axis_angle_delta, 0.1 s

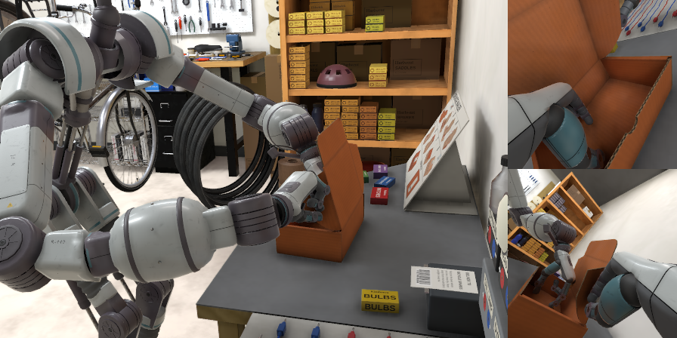R 726 -149 137, 27 65 -71, 16 69 70, 0, tips 22 48 152, 25 69 153, 8 54 91. L 698 43 22, 0 -1 -100, -87 50 -1, 32, tips 21 -21 152, 22 -94 154, 9 -54 92. Base. Camera 993 -1142 591, -36 87 -32, 93 37 -6

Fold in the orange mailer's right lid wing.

right position: -0.2 2.8 0.1; rotation: -0.11 -0.31 -0.94 9.5; thumb: 0.0 -0.5 0.1; index: 0.0 0.4 0.2; middle: 0.0 -0.1 0.2
left position: -0.1 0.2 -1.7; rotation: 0.65 0.76 -0.07 0.9; gripper: 3.6; thumb: 0.1 0.2 0.1; index: 0.0 -0.3 0.0; middle: 0.0 0.0 -0.1
base: 0.0 0.0 0.0
